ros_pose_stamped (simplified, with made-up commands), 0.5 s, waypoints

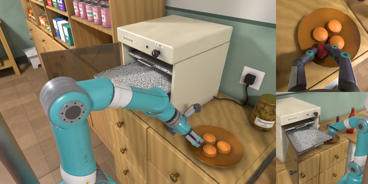R 410 -153 889, 48 -46 -75, -56 -82 14, 21, tips 0 -19 122, 10 14 123, -10 19 123. Camera -60 -335 1400, 60 58 -55, 68 -73 -3
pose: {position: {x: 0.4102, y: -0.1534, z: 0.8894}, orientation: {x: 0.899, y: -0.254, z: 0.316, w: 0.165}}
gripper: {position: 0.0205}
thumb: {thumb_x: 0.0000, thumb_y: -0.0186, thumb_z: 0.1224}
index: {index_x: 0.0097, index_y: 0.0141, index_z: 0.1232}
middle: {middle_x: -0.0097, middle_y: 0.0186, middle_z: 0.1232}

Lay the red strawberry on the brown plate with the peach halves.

pose: {position: {x: 0.4046, y: -0.1494, z: 0.9013}, orientation: {x: 0.905, y: -0.235, z: 0.317, w: 0.161}}
gripper: {position: 0.0289}
thumb: {thumb_x: 0.0000, thumb_y: -0.0236, thumb_z: 0.1225}
index: {index_x: 0.0097, index_y: 0.0185, index_z: 0.1235}
middle: {middle_x: -0.0097, middle_y: 0.0234, middle_z: 0.1236}
